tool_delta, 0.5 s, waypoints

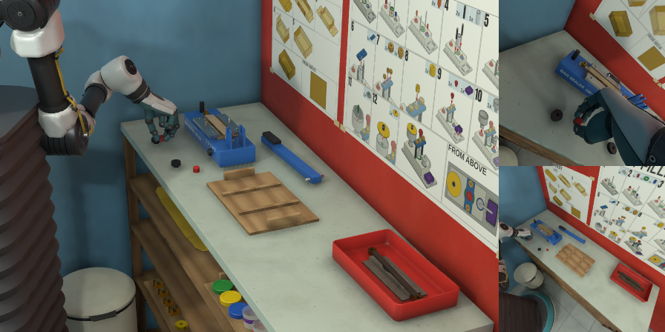R -234 821 1973, 0 100 1, 92 0 38, 8, tips 15 33 124, 24 58 126, 6 55 125, -9 41 58, -21 41 52. Base. Camera 859, 0 42 91, 100 0 0

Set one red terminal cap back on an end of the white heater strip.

R514535435500500500492t502510497i499494498m500497499r499501499l500501499 B500500500
